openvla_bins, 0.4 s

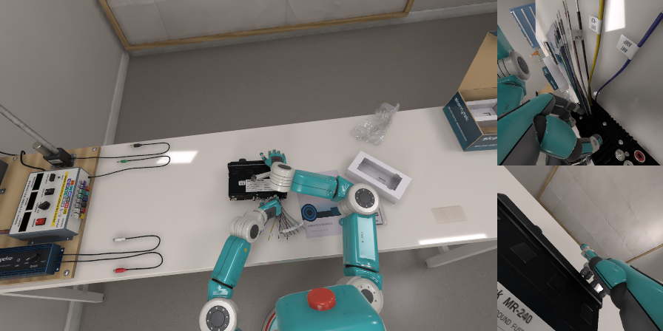R 72 4 864, -4 33 94, 1 -94 33, 0, tips 42 63 53, 15 52 69, 3 57 74, -9 52 69, -21 45 60. L 66 105 822, -3 -45 89, -100 1 -2, 20, tips 10 -10 82, 10 -52 83, 4 -29 49, -7 -26 44, -14 -26 40. Camera 808, -7 -49 -87

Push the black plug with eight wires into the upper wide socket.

128 122 130 128 128 128 0 128 128 128 128 130 128 128 128 128 128 128 128 128 128 128 129 130 125 128 128 128 87 128 128 128 128 128 128 128 128 128 128 128 128 128 128 128
